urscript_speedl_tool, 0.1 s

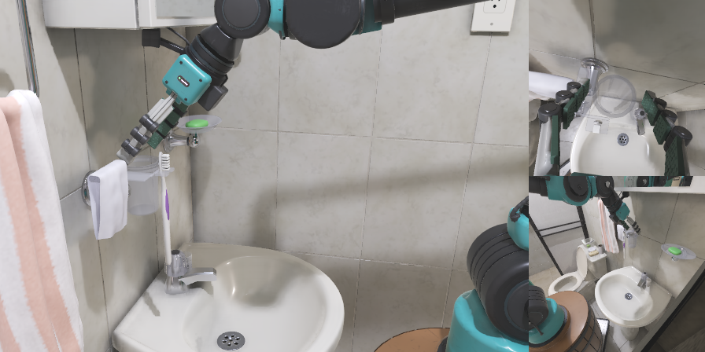R -181 189 678, -62 77 14, 21 0 98, 78. Camera 1288, 0 33 94, 100 -1 0

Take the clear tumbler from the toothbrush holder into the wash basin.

speedl(in_tool([-0.007, 0.002, 0.038, 0.00, 0.00, 0.00]), a=5)
rq_move(84)
